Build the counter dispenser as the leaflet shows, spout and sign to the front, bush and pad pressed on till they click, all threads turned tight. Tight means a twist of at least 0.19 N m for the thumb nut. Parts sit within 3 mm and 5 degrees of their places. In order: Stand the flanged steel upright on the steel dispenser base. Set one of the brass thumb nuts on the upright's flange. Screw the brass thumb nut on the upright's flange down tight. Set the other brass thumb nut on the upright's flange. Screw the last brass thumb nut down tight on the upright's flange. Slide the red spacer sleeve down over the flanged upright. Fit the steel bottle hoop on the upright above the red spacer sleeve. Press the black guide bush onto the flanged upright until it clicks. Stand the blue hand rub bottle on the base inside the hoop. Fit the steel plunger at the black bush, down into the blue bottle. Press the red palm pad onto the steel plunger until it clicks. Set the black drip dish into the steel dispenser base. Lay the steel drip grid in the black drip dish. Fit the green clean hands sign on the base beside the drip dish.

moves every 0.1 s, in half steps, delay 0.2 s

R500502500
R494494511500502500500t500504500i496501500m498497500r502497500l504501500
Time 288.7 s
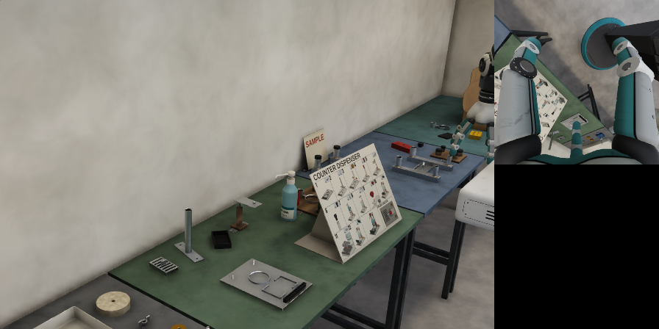C522 R675642638500600500438500421158t500410647i585472647m553573647r447573647l415472647e674512562

R486482527503506500500t500507500i493502500m496494500r504494500l507502500
R474468546504510498500t500510500i491503500m494492500r506492500l509503500
R462454562504514498500t500510500i491503500m494492500r506492500l509503500
R451444573506518499500t500508500i490503500m494492500r506492500l510503500
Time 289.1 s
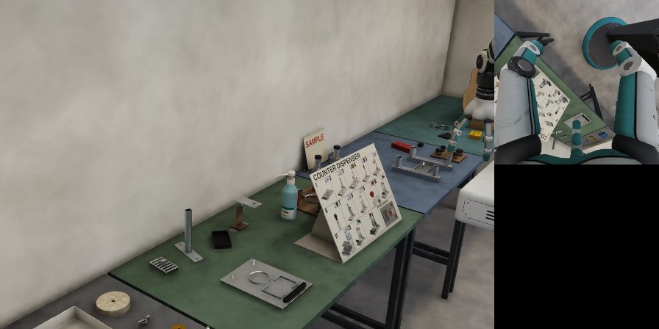C522 R673639642500600501436501423152t500416647i580474647m550568647r451568647l420474647e674512562

R442436574507520501500t500506500i490503500m494492500r506492500l510503500
R436432572508520499500t500505500i490504500m494491500r506491500l510504500
R433430567508522499500t500506500i490504500m494491500r506491500l510504500
R428428560509522502500t500507500i490504500m494491500r506491500l510504500
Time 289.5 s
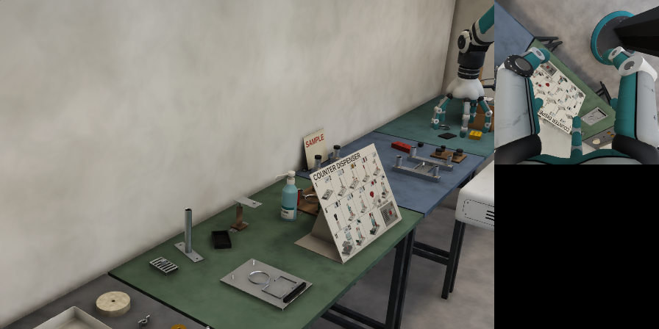C522 R662626657502600505426505433129t500426647i568478647m542558647r458558647l432478647e672513566

R424426555508520503500t500507500i490503500m493491500r507491500l510503500
R422426548508520503500t500508500i489503500m493491500r507491500l511503500
R420426541509522505500t500508500i489503500m493491500r507491500l511503500
R417424534509522505500t500509500i489504500m493491500r507491500l511504500
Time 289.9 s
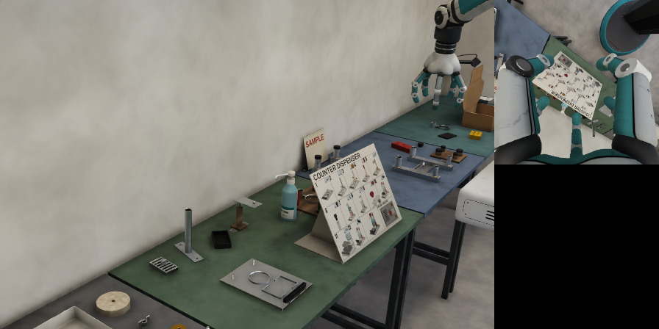C522 R646610670503599511416508446105t500435647i556482647m534547647r466547647l444482647e670513570

R417422529509522505500t500509500i489504500m493491500r507491500l511504500
R423428521509520505500t500509500i489504500m493490500r507490500l511504500
R433440511508518506500t500510500i489504500m493490500r507490500l511504500
R449454506505512507500t500510500i489503500m493490500r507490500l511503500
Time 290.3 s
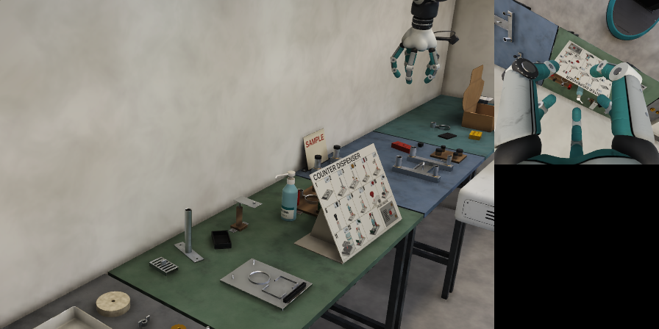C522 R628593678503599517408509461080t500446647i543486647m526537647r474537647l457486647e666514574

R469470504502508504500t500511499i489503499m493491499r507491499l511503499
R485486503502504501500t500511499i494502499m496495499r504495499l506502499
R494496501t500511500i495502500m497496500r503496500l505502500
Rt500511500m499498500r501498500
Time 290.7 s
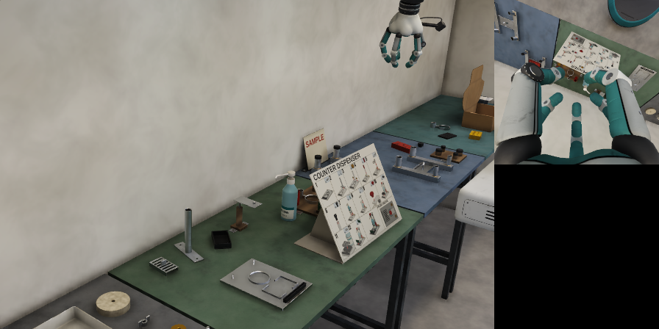C522 R619584679502598520405508470053t500459647i530490647m518525647r482525647l470490647e663515576

Rt500503499i493502498m496494498r504494498l507502498
Rt500513494i480506490m488483490r512483490l520506490
Rt500502500i501500500m500501500r500501500l499500500
Rt500504500i496501499m498497499r502497499l504501499
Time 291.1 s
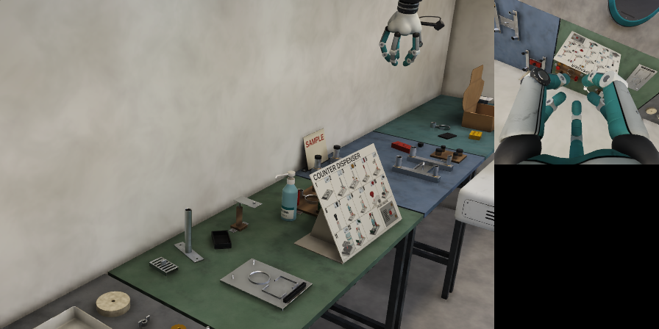C522 R618584679502598520405508469038t500469646i524492646m515520646r485520646l476492646e663515576

Rt500509496i490503494m494491494r506492494l510503494
Rt500499502i506498503m504506503r496506503l494498503
R501502498i510497504l490497504
Rt500493504
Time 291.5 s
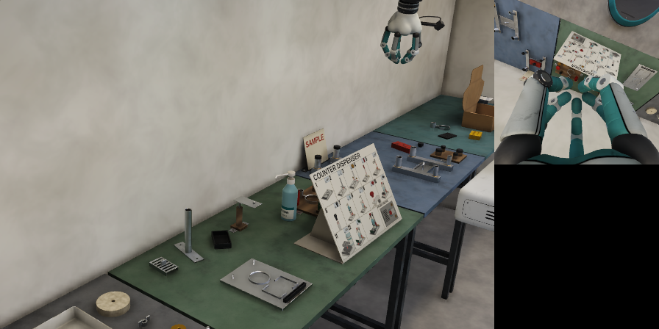C522 R618584679502598520405508469017t500479643i514496641m508511641r492512641l486496641e663515576

hold
R503502500
hold
hold
B505500500
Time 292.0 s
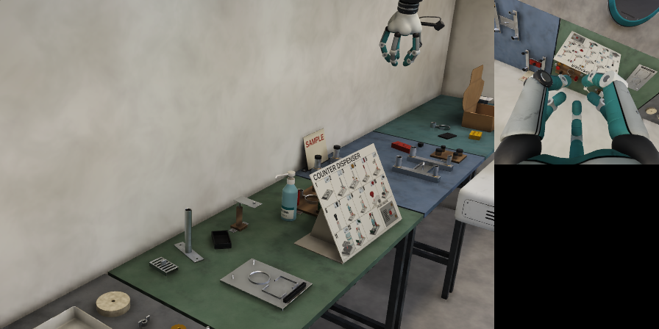C522 R618584679502598520405508469040t500472647i526492646m516523647r484523647l474492646e663515576

B512501501
B521502501
B529502501
B536503502
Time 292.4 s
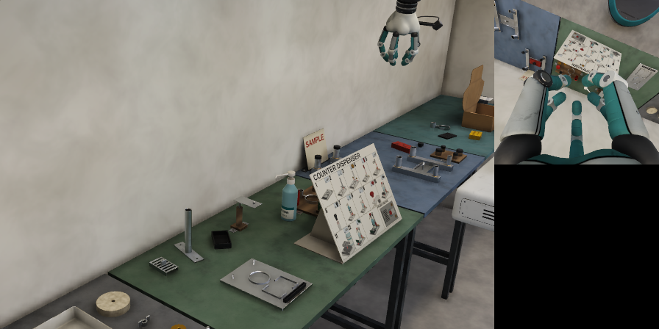C522 R616584681501598520405508469040t500472647i526492646m516523647r484523647l474492646e662515577

R499502502 B541503502
B545504502
B548504502
B550504502
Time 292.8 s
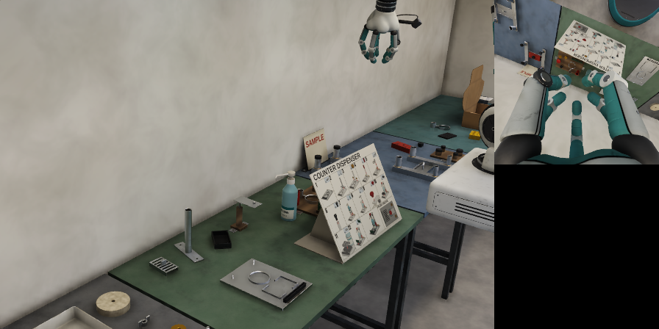C522 R602584689501598520405508469040t500472647i526492646m516523647r484523647l474492646e649515585

B550504502
B548504503
B545503503
B541503502
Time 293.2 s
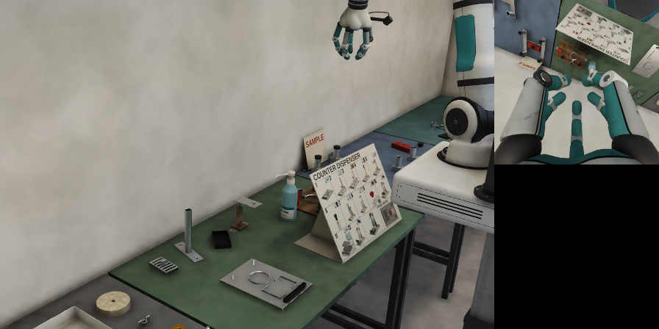C522 R583584701501598520406508468040t500472647i526492646m516523647r484523647l474492646e631515597

B536503501
B529502501
B522501501
B514501501
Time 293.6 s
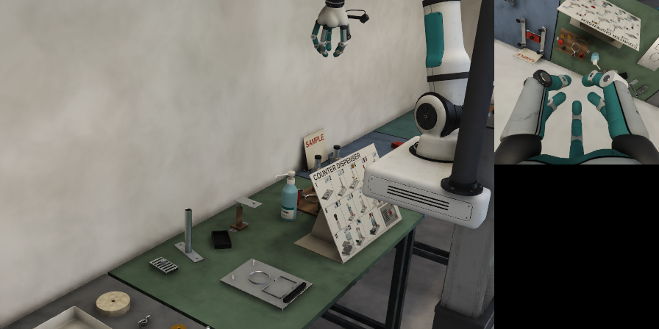C522 R567584710501598520406508468040t500472647i526492646m516523647r484523647l474492646e616515606

hold
hold
hold
hold
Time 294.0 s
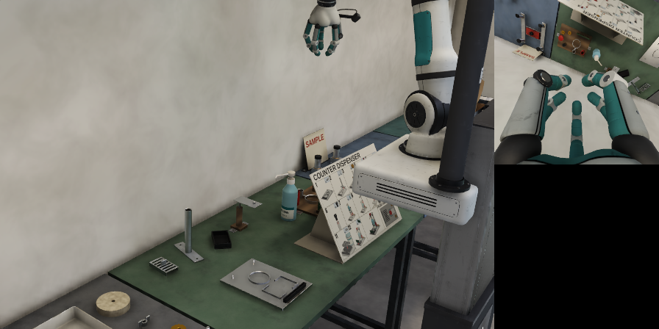C522 R563584712501598520406508467040t500472647i526492646m516523647r484523647l474492646e610515610

hold
hold
hold
hold
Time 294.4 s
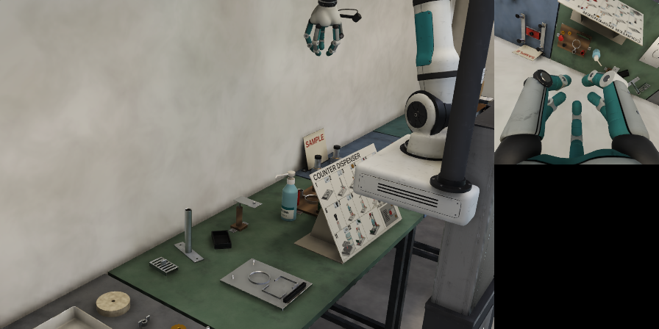C522 R563584712501598520406508467040t500472647i526492646m516523647r484523647l474492646e610515610

R501506498
R501518498e500516500
R501530498e500532500
R502540501e500542500
R502546501e500542500
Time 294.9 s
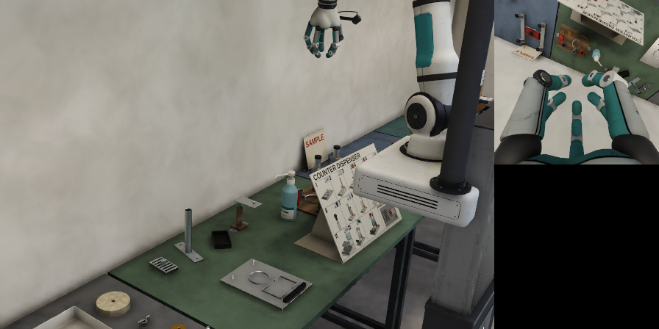C522 R563587712501598520406508467040t500472647i526492646m516523647r484523647l474492646e610516610

R501554498e500542500
R501552498e500542500
R501544498e500542500
R502542501e500542500
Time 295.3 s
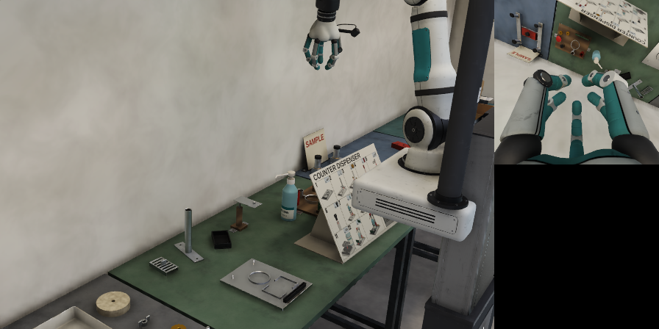C522 R563597712501598520406508467040t500472647i526492646m516523647r484523647l474492646e610525610

R500540500e500542500
R501542498e500542500
R501542498e500542500
R503544500e500542500
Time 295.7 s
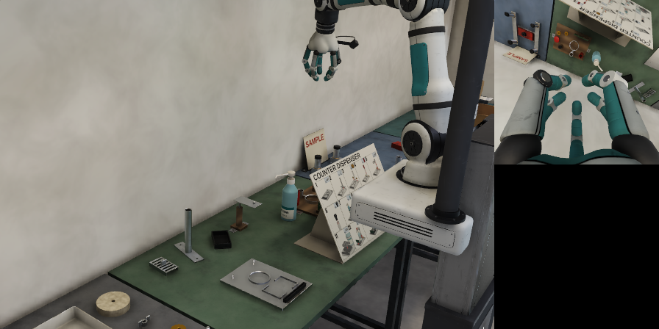C522 R563606712501598520406508467040t500472647i526492646m516523647r484523647l474492646e610534610

R502544501e500542500
R501544498e500542500
R501542498e500542500
R501542498e500542500
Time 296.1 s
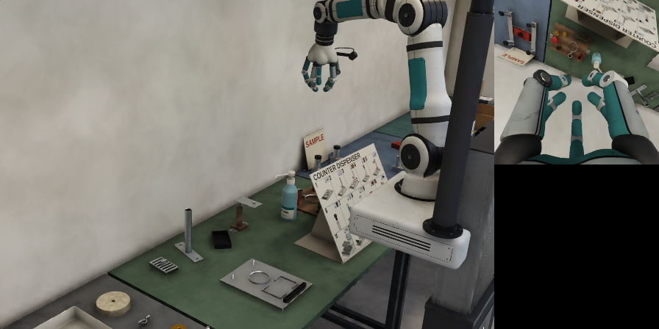C522 R563615712501598520406508467040t500472647i526492646m516523647r484523647l474492646e610543610

R500542500e500542500
R500542500e500542500
R500540500e500542500
R503538500e500542500
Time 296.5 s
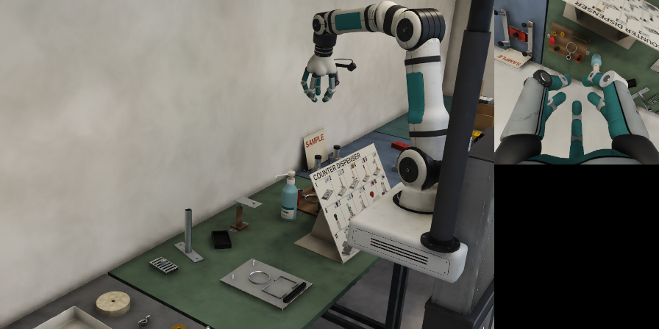C522 R563624712501598520406508467040t500472647i526492646m516523647r484523647l474492646e610552610

R503530500e501542498
R501520498e501528498
hold
hold
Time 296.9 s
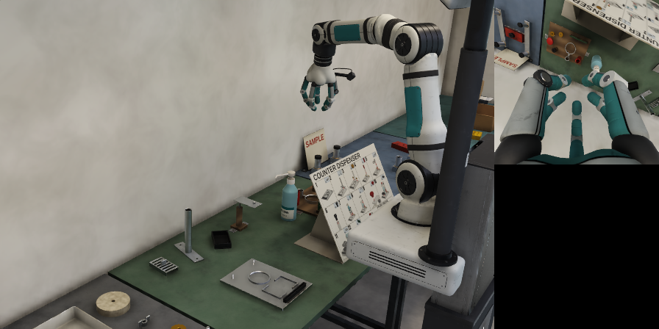C522 R564631712501598520406508467040t500472647i526492646m516523647r484523647l474492646e610561610

hold
hold
hold
R490510490512496502500t500502500i499500500m499498500r501498500l501500500
R475518477526492503500t500504498i496501498m497495498r503495498l504501498
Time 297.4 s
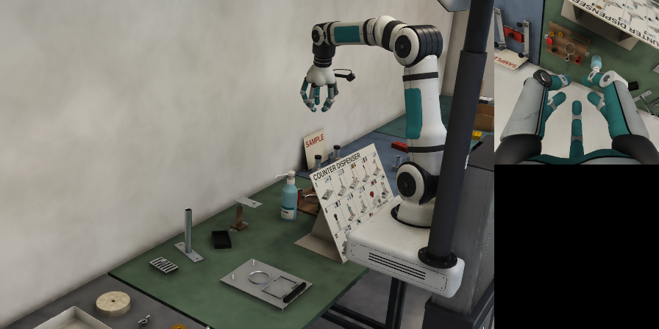C522 R563632712501598520406508467040t500472647i526492646m516523647r484523647l474492646e610562610

R452530458537482505500t500502500i499500500m499498500r501498500l501500500
R432542444545472505500
R419552434545468505500t500499501m501501501r499501501
R413556429541466507500
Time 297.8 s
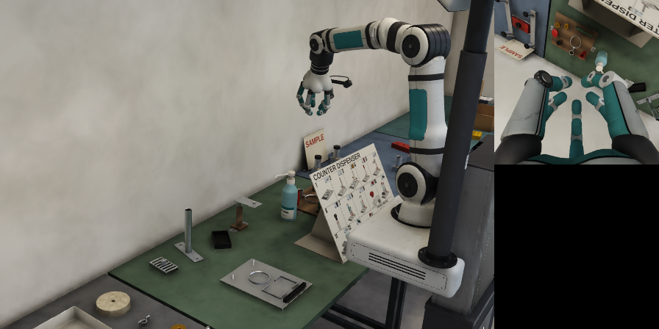C522 R558635708498593536408512463033t500475646i524492645m514520646r486520646l476492645e614561601

R408556430535466508500
R405556430529466508500
R405556430521468506500
R406556431515470504500
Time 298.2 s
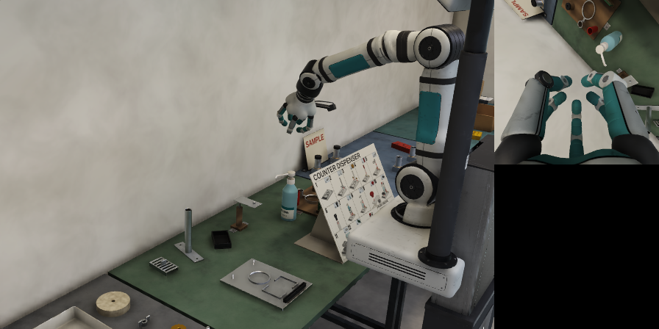C522 R539646694482578560418522447035t500474647i525492646m515521647r485521647l475492646e619560592

R407554434509472502500
R405556436503472500500
R404554437498474496500
R404552437494474492500
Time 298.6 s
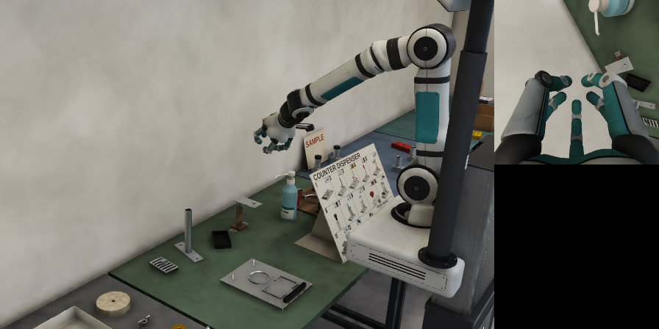C522 R518657679466570563431528433035t500474647i525492646m515521647r485521647l475492646e613560595

R404550437488476490500
R406548441483478486500
R414544448481480482500
R424540454478482479500
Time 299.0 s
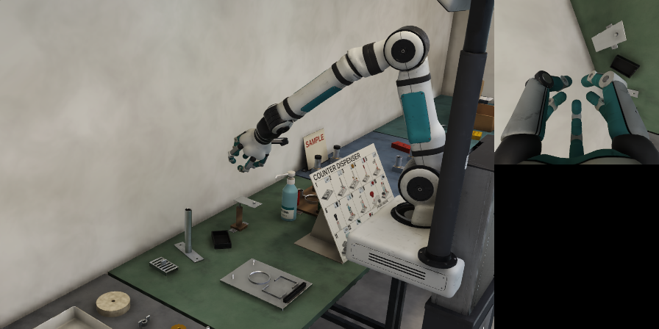C522 R496668665459574553447528420035t500474647i525492646m515521647r485521647l475492646e599563599

R429536455474486479500
R424538454469490475500
R418542451464492468500
R426538455464494465500
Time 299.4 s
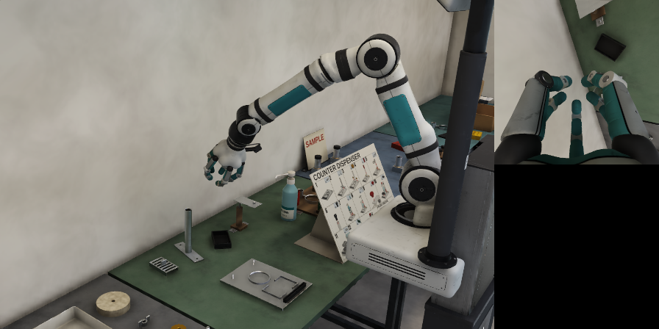C522 R479677654466587535461521410035t500474647i525492646m515521647r485521647l475492646e582569603

R438532462467498468500
R455522473473500473500
R470516483478500477500
R485516493487500484500
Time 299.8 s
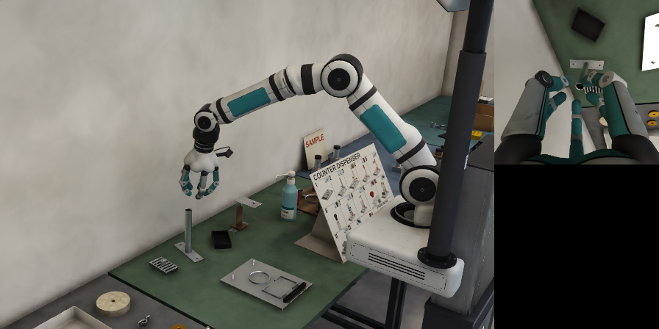C522 R464685644488599511467506406035t500474647i525492646m515521647r485521647l475492646e561585609

R497522497
R503518500
R503508500499500502500
hold
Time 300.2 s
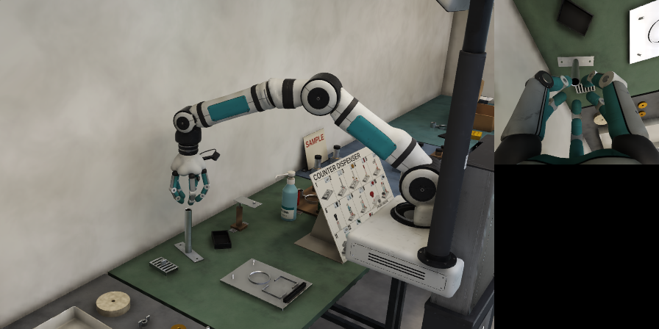C522 R459690641500600500468500405035t500474647i525492646m515521647r485521647l475492646e552597612

hold
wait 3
R504498501
hold
hold
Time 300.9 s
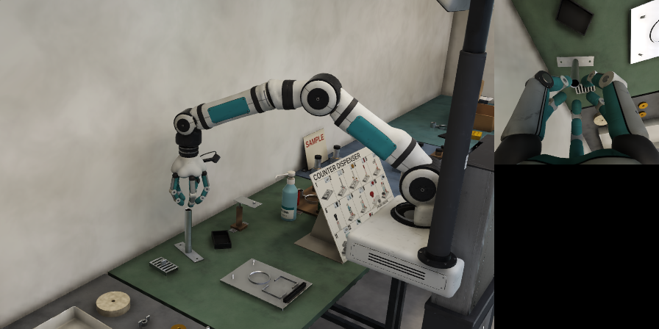C522 R459691641500600500468500405035t500474647i525492646m515521647r485521647l475492646e552597612

hold
R502524501500498500500
R499546502500496500500
R499558502500496500500
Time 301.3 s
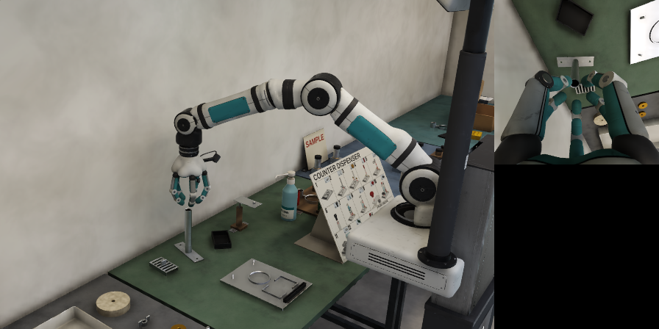C522 R459691641500600500468500405035t500474647i525492646m515521647r485521647l475492646e552597612

R500558503
R502558501
R503558500
R503556500
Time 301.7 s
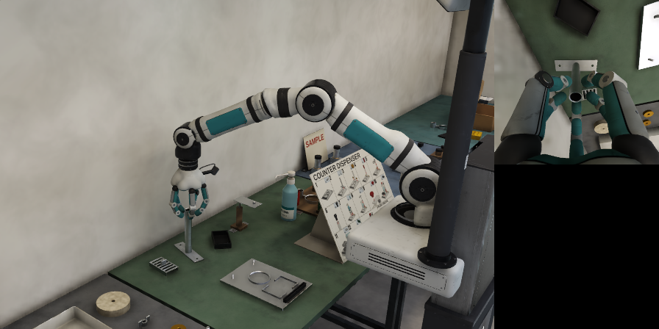C522 R459703641500600500470500405035t500474647i525492646m515521647r485521647l475492646e549601613

R503556500
R503548500
R503538500
R503522500
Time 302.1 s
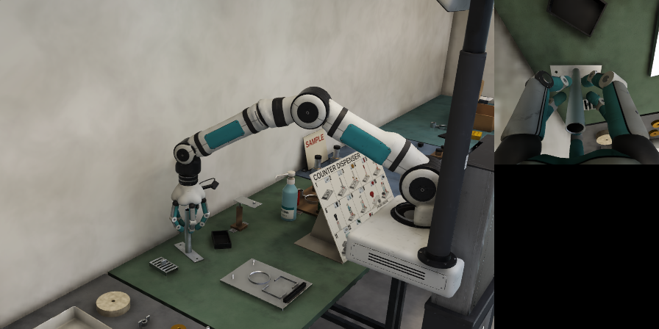C522 R459716641500600500470500405035t500474647i525492646m515521647r485521647l475492646e546607614

hold
hold
Rt500502500i499500501m499498500r501498500l501500501
Rt500506500i496501501m497496500r503496500l504501501
Ri496502500m497496500r503496500
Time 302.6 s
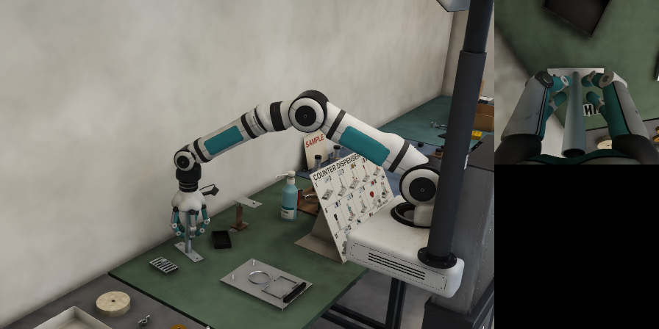C522 R459719641500600500470500405035t500474647i525492646m515521647r485521647l475492646e545609614

Rt500506500i494502500m497495500r504495500l506502500
Rt500506500i494502500m496495500r504495500l506502500
Rt500506500i495502500m496495500r504495500l506502500
Rt500501499i494502499m496495499l506502499
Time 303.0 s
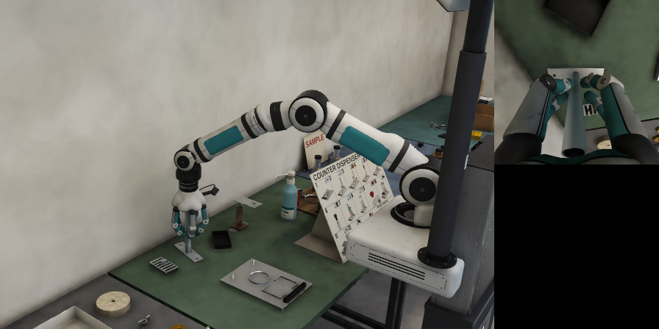C522 R459719641500600500470500405025t500480647i521493647m512517647r488517647l479493647e545609614

Rt500500499i494502499r500499499l501501499
Ri494502500m499499499
Rt500506498i496501498m496495497r504494497l507503497
Rt500510496i491503494m493491494r509489494l514505493
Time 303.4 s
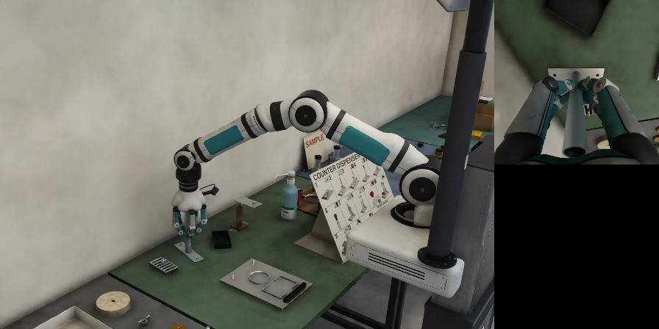C522 R459719641500600500470500405019t500482647i515495647m510513648r490515648l482494648e545609614

Ri490503493m493490494r509487493l515505493
Rm492490493
Rt500509496m492490493l514505493
Rt500509495i489504493
Rt500510495r508487492l514505492
Rm491490493
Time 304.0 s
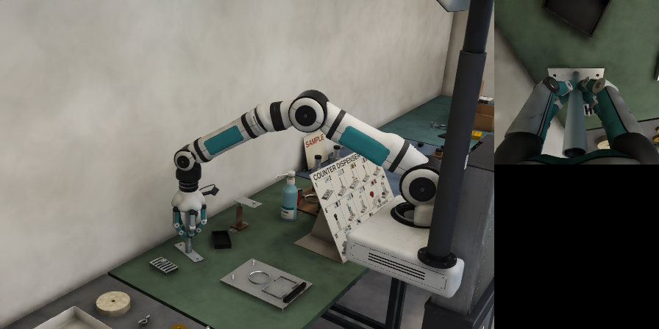C522 R459719641500600500470500405016t500484647i515495646m509512647r491514648l483494647e545609614

R503498500i488504493m491489493l515505492
R503486500m491489492r508486492
R507476498500506500500
R520474488500522500500t500511494i487504492m490488491r509485490l516506490
R539478475500540500500t500512493i486505491m489487490r510484489l518507489
R564478457500562500500m490487491
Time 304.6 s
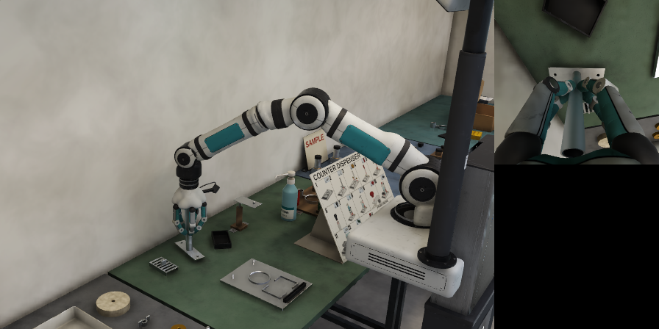C522 R460716641500600500467500406016t500483647i514495646m509512647r491514648l483494648e546608614

R586474441500578500500t500512494l517507490
R601472430500586500500i486504492
R604470430500588500500
R601470433498584499500
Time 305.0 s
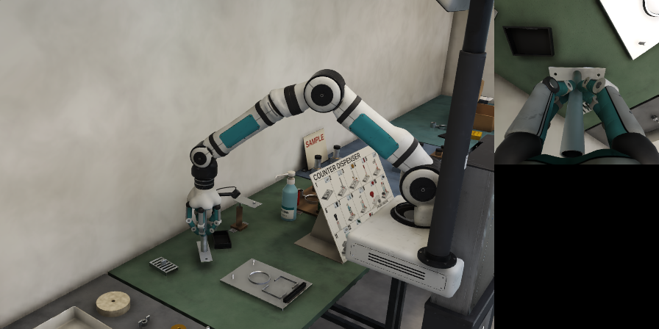C522 R474712631499600500426500432016t500484647i514495646m509512647r491514648l483494648e554594609

R593472439498578499500
R570478452498564499500
R547488468498546499500
R523506485498524499500
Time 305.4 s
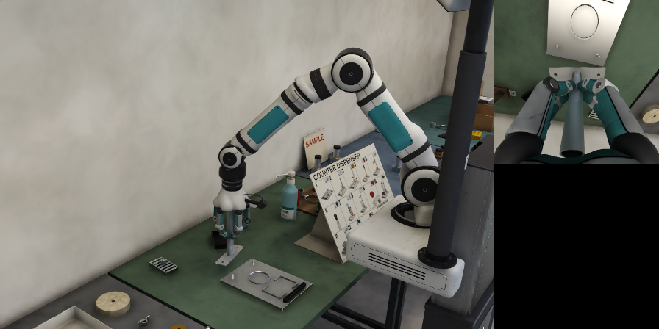C522 R495706617499600500401499486016t500484647i514495646m509512647r491514648l483494648e569578601

R508520496
R503516500
hold
R502498501500500500500
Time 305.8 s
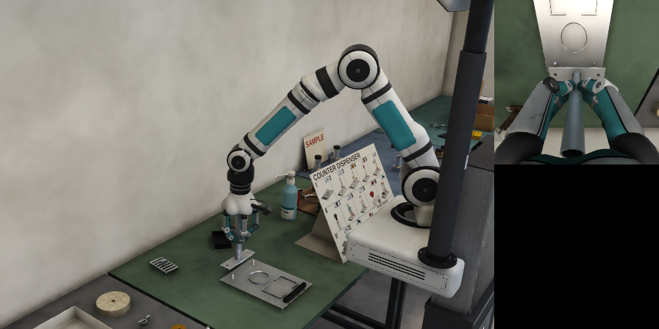C522 R499708613500600500400500501016t500484647i514495646m509512647r491514648l483494648e572575599

Rm489488491r509484490
hold
hold
R504500501
R507504498
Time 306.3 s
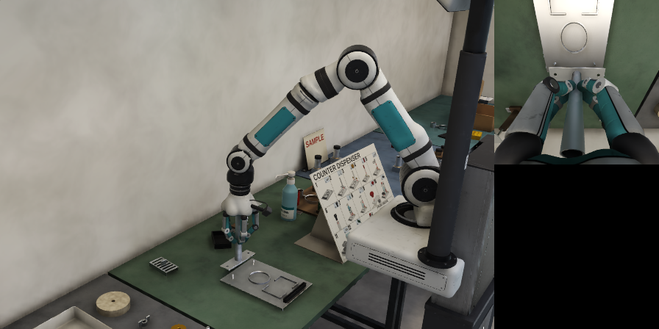C522 R499708614500600500400500501016t500484647i514495646m509512647r491514648l483494648e571575599

R511506496503500500500
R511506496
R510506498
R511506496
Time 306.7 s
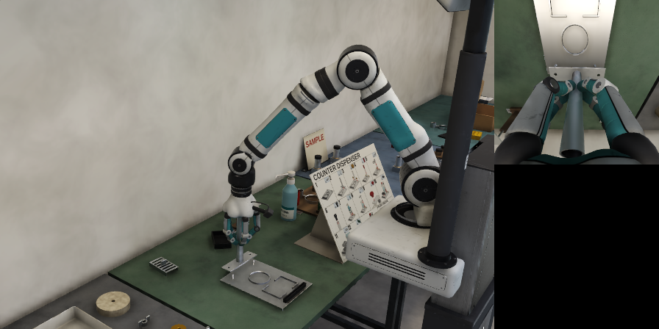C522 R500709613500600501400500501016t500484647i514495646m509512647r491514648l483494648e571575599

R511506496501500498500
R509506495503500500500
R509506495
R510506498
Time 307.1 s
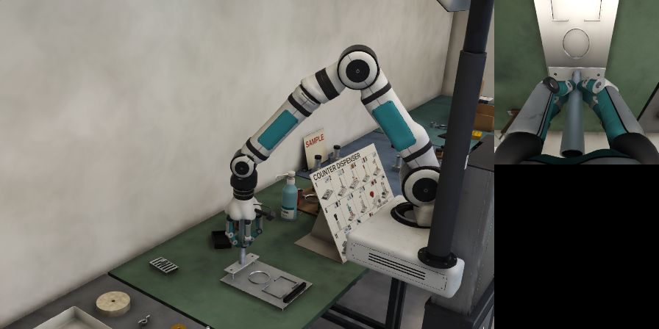C522 R502711612501600502400501501016t500484647i514495646m509512647r491514648l483494648e571575599

R506506499
R503506500
R502508501
R502510501i487505492r508483489
